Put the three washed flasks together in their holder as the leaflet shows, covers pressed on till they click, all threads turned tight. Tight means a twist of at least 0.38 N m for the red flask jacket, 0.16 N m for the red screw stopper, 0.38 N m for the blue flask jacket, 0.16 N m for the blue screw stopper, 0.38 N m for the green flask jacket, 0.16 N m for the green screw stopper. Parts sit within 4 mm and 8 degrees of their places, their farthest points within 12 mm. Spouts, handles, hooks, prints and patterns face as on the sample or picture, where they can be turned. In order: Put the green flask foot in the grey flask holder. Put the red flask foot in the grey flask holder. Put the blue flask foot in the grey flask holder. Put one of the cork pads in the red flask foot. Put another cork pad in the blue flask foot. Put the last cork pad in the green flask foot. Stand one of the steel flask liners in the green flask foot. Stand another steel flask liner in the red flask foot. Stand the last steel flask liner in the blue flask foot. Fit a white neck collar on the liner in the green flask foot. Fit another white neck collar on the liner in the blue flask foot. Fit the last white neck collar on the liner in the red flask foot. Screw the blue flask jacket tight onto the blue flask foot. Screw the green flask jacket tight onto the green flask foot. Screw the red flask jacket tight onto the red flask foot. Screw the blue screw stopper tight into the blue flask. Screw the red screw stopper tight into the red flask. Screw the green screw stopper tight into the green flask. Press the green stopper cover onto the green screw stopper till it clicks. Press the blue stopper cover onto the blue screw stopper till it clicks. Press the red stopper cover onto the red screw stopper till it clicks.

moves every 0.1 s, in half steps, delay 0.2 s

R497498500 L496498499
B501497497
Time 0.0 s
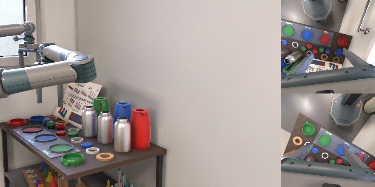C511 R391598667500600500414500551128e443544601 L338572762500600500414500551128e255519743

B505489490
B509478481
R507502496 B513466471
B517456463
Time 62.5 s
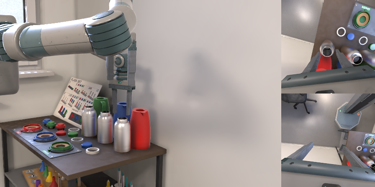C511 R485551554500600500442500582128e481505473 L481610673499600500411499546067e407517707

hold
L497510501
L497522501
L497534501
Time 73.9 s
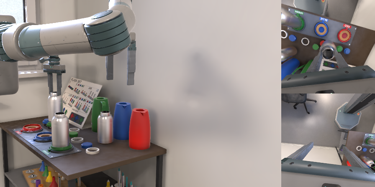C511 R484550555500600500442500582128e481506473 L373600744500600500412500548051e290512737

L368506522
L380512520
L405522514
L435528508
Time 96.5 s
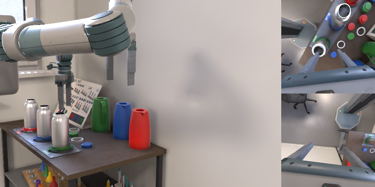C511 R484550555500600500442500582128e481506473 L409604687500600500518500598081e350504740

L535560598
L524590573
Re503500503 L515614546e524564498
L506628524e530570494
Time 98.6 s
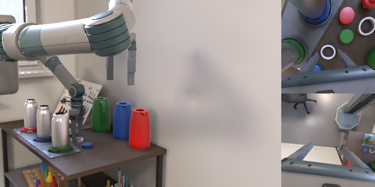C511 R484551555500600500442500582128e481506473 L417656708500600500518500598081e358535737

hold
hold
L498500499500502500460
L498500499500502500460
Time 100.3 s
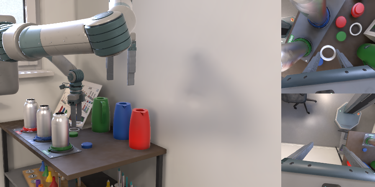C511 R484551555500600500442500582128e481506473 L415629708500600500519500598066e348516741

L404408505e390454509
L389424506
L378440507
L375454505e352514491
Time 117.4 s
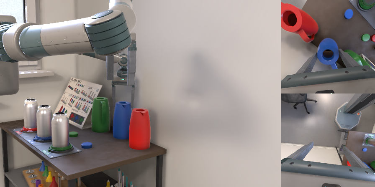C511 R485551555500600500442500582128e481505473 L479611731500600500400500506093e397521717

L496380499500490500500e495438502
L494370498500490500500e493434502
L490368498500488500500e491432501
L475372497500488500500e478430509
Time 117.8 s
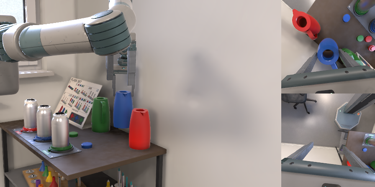C511 R485551555500600500442500582128e481505473 L479592731500600500400500501093e395510718

L456378492500486500500e459428519
L432392488500486500500e437430532
L408410483498486499500e416438544
L390434481498486499500e399448548
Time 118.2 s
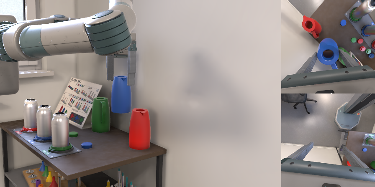C511 R485551555500600500442500582128e481505473 L473571729500600501400500493093e388497722

L378454479497486501500
L372472477499486502500
L368482475499486502500
L368490475497486501500e386488537
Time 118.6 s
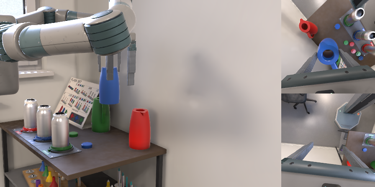C511 R484551555500600500442500582128e481505473 L454562726500600501401501484093e368488731

L368494475497484501500e386490531
L368496475497484501500
L367498475499484502500
L367496475499486502500
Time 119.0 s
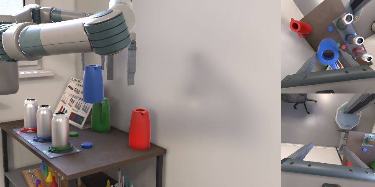C511 R484551555500600500442500582128e481505473 L431560722501600500403501475093e347486737

L368496475499486502500
L368496475497486501500e385514507
L368498475497486501500e384518502
L368498475499488502500e381526499
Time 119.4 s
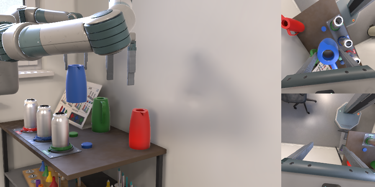C511 R484551555500600500442500582128e481505473 L409560718500600501406501467093e326488739

L369498473499488502500e383530493
L375500475499490502500e387534488
L385502477499490502500
L405504480
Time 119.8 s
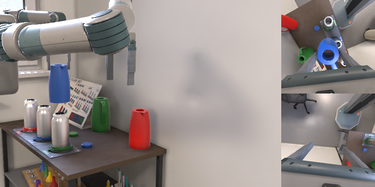C511 R484550555500600500442500582128e481505473 L387560714500600500408501460093e305493738

L427506484499494502500
L453506489
hold
L491502497500500500500
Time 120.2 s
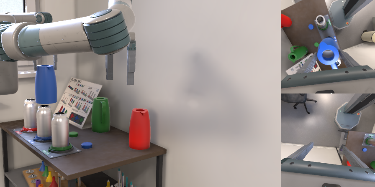C511 R484550555500600500442500582128e481505473 L373561711500600500410500456093e292499736

hold
hold
hold
L498510499
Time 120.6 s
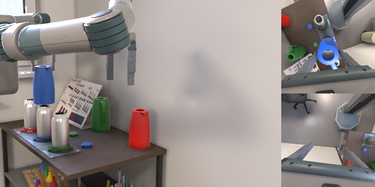C511 R484551555500600500442500582128e481505473 L372561711500600500410500456093e291500736

L498526499
L498546499
L499562497
L499580497
L497594497
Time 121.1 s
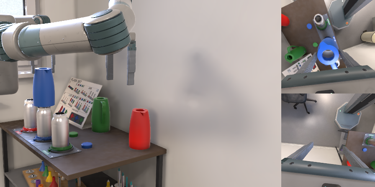C511 R484550555500600500442500582128e481505473 L372567711500600500410500456093e291502736

L496608499e511528506
L496616499e514526507
L498612499e518524509
L498602499e523526508
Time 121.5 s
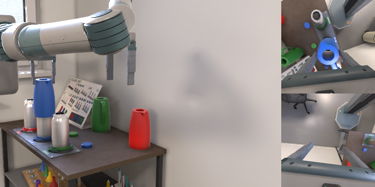C511 R484550555500600500442500582128e481505473 L372584711500600500410500456093e292507737

L499582497e523524508
L497564497
L497544497
L496530499
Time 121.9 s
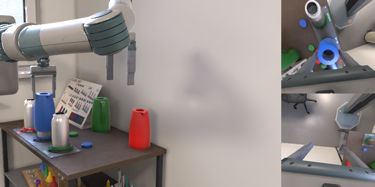C511 R484550555500600500442500582128e481505473 L372602711500600500410500456093e295512738

L498518499e506514502
L498512499
L499506497
hold
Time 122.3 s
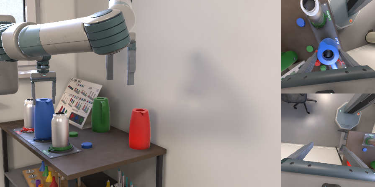C511 R484550555500600500442500582128e481505473 L372608711500600500410500456093e296514739

hold
L498500499498544499500
L498500499500590500500
L498502499500622500500
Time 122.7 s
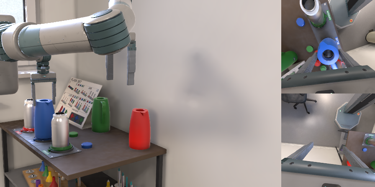C511 R484550555500600500442500582128e481505473 L372608711500600500410500457093e296514739

L499502497500632500500e510492502
L499502497500632500500
L499502497500634500500
L498502499500632500500
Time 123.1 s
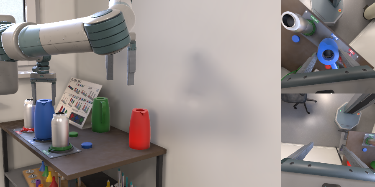C511 R484550555500600500442500582128e481505473 L372608711500600500403500526093e296513739

L498502499500634500500
L498502499500632500500
L498502499500634500500
L498502499500632500500
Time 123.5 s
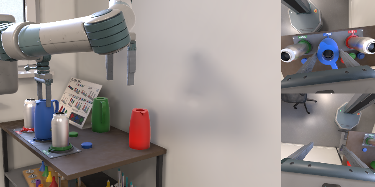C511 R484551555500600500442500582128e481505473 L372609711500600500452500588093e296514739

L498502499500632500500
L498502499500632500500
L499502497500634500500
L499502497500634500500
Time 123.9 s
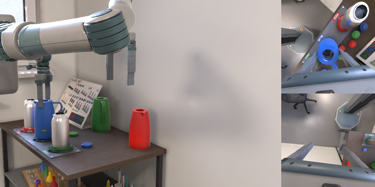C511 R484550555500600500442500582128e481505473 L372609711500600500529500596093e296514739

L496502499500634500500
L496502499500632500500
L496502499500632500500
L496502499500632500500
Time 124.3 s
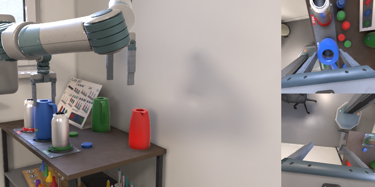C511 R484550555500600500442500582128e481505473 L372609711500600500589500545093e297514739

L496502499500634500500
L496502499500634500500e506494500
L496502499500634500500
L496502499500632500500e502506501
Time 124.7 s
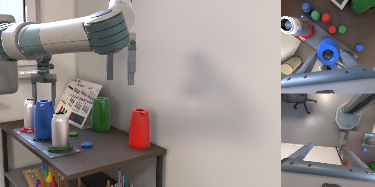C511 R484550555500600500442500582128e481505473 L372609711500600500594500467093e297514739

L496502499500632500500
L496502499500632500500
L496502499500626500500
L496500499500588500500
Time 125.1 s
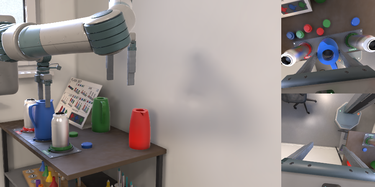C511 R484550555500600500442500582128e481505473 L372609711500600500542500409093e296515739

L496500499500546500500
hold
hold
hold
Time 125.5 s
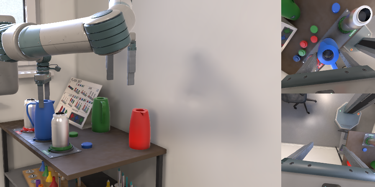C511 R484550555500600500442500582128e481505473 L372609710500600500494500400093e296515739

L498502499500500500531
hold
hold
hold
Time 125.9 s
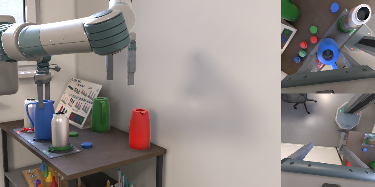C511 R484550555500600500442500582128e481505473 L372610710500600500494500400124e296515739

L498494499
L498474499
L498456499500494500500
L498460499500456500500e494484498
L498478499500416500500e500488500
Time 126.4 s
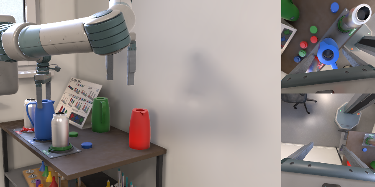C511 R484550555500600500442500582128e481505473 L372607711500600500494500400124e295514738

L498494499500386500500
L498498499500374500500
L498498499500372500500
L499498497500370500500
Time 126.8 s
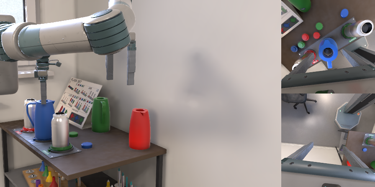C511 R484550555500600500442500582128e481505473 L372604711500600500542500409124e295513738

L499500497500372500500e508500501
L499498497500372500500
L498498499500372500500
L498498499500370500500
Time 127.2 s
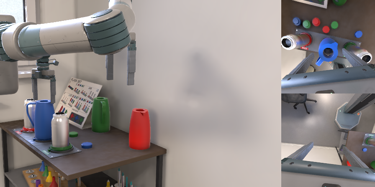C511 R484550555500600500442500582128e481505473 L372604710500600500594500465124e295514738

L498500499500370500500
L498500499500372500500e504500499
L498498499500372500500
L498498499500372500500
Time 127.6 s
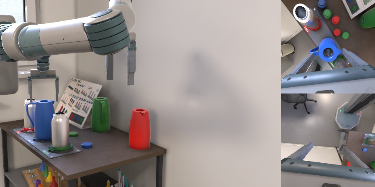C511 R484550555500600500442500582128e481505473 L372604710500600500591500541124e294515738

L499498497500372500500
L498500499500372500500e504500499
L498498499500372500500
L498498499500370500500
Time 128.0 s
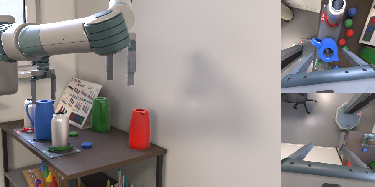C511 R484550555500600500442500582128e481505473 L372604710500600500536500593124e294515738

L498498499500370500500
L498500499500370500500
L498500499500372500500e503502503
L499502497500380500500
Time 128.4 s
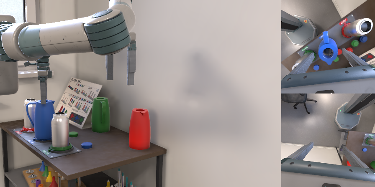C511 R484550555500600500442500582128e481505473 L372604711500600500460500591124e294516738

L499520497500416500500
L499536497500456500500
L498534499
L498518499
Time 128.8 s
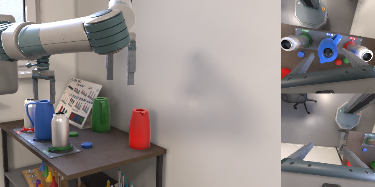C511 R484550555500600500442500582128e481505473 L372606711500600500413500549124e295517738

hold
hold
hold
L498498499500500500460
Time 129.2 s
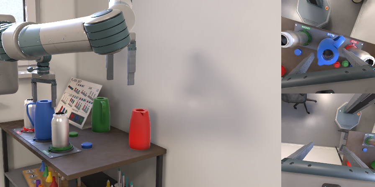C511 R484550555500600500442500582128e481505473 L372609711500600500411500547124e295518738

L498498499500500500460
L498498499500500500460
L498500499500500500460
L498500499500500500490
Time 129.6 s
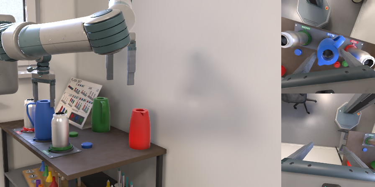C511 R484550555500600500442500582128e481505473 L372609711500600500412500547093e295518738

L498500499500500500490
L498500499501524498490
L498500499501566498500e504494501
L498500499499604497500
L498500499498624499500
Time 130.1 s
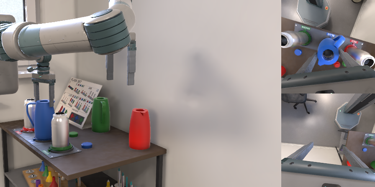C511 R484550555500600500442500582128e481505473 L372609710500600500415500553093e295518738

L498500499498630499500
L499500497498630499500e506494502
L499502497498630499500
L499502497498630499500
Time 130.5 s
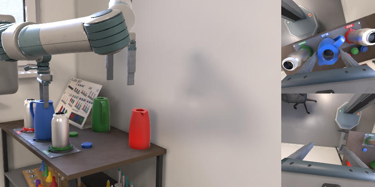C511 R484550555500600500442500582128e481505473 L372609711500600500472500596093e296517739

L499502497498632499500
Re501502503 L498502499498632499500e504494501
L498502499497632501500
L498502499497630501500
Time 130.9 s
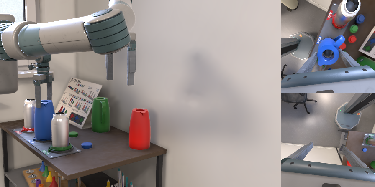C511 R484551555500600500442500582128e481505473 L372609711500600501549499587093e296516739

L498502499499630502500
L496502499499630502500e508494501
L496502499499630502500
L496502499499632502500
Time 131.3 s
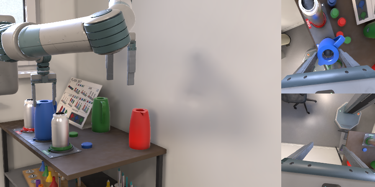C511 R484550555500600500442500582128e481505473 L372609711500600500597500526093e296515739

L496502499499632502500e510492502
L496502499499630502500
L498504499501630503500
L498504499501630503500
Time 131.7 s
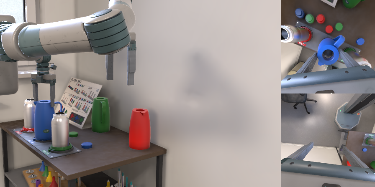C511 R484550555500600500442500582128e481505473 L372610711501600500586499449093e296514739

L496504499502624501500
L496504499502612501500
L496504499502594501500
L496504499502576501500
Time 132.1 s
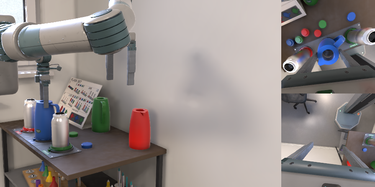C511 R484550555500600500442500582128e481505473 L372610710501600500527500404093e297514739

L496504499502554501500
hold
hold
hold
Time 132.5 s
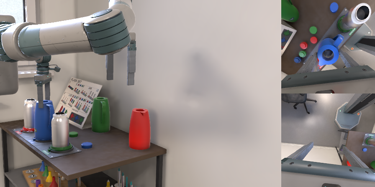C511 R484551555500600500442500582128e481505473 L372610710500600500486500401092e297514739

hold
L498504499500508500519
hold
L498504499
hold
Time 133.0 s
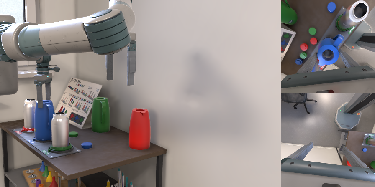C511 R484551555500600500442500582128e481505473 L372610710500600500484500401110e297514739

L498488499
L498470499
L507450505500496500500
L520432514500488500500
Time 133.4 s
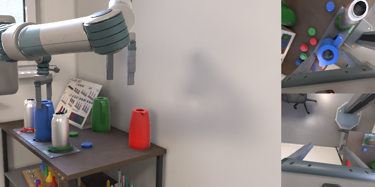C511 R484550555500600500442500582128e481505473 L372610711500600500482500402110e296514739

L543434533500474500500
L572450554500462500500
L594474570499450502500
L606490577499444502500
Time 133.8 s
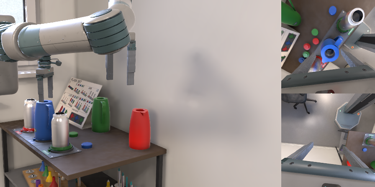C511 R484550555500600500442500582128e481505473 L377599714501600500491500400110e299510739

L608500578500440500500e605482515
L608504578503436499500
L605506579503434499500
L605508579503432499500
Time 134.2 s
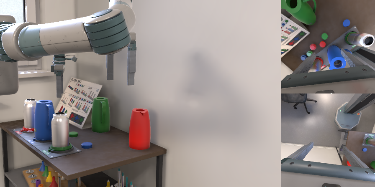C511 R485550555500600500442500582128e481505473 L395597728499600499525499403110e317507742

L607508580503432499500e607502499
L609510580503432499500e611504494
L608510582503434499500e615508489
L606510582503438499500e617514483
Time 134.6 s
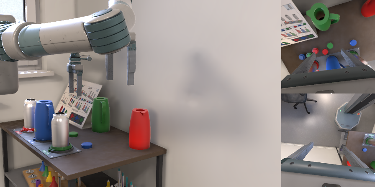C511 R484550555500600500442500582128e481505473 L414599741499600499562500421110e335507742

L600512577503444499500e616522479
L592512570503452499500e610526474
L575514557503464499500e597528474
L556514544503474499500e577524475
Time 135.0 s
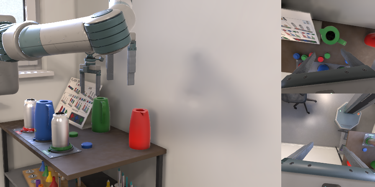C511 R484551555500600500442500582128e481505473 L433601755499600499586500449110e355510739

L535512528503484499500
L516506514
L504502506
L499500502503500499500
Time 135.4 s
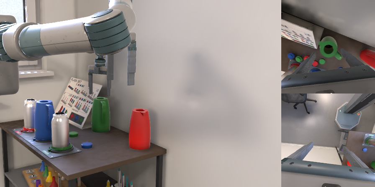C511 R485551555500600500442500582128e481505473 L443603762499600499593500463110e365513736

L497498501
hold
L497504501
L497516501
